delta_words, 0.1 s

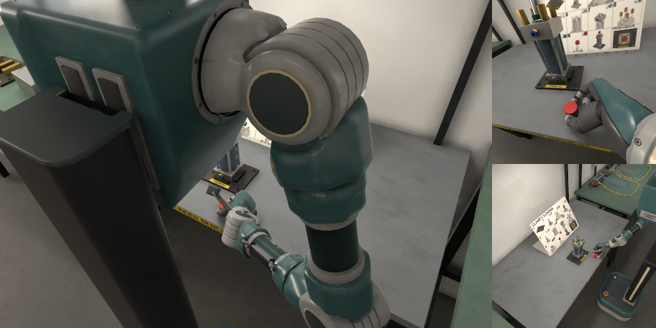R -101 753 650, -56 70 45, 62 0 78, 13, tips 15 27 124, 16 67 125, 7 43 69, -10 40 62, -21 40 56. Base. Camera 771, -4 67 74, 100 6 0

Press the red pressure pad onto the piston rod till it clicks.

R up 7 close 13t502520493i503479493m500500497r500500498l500500499 B500500500
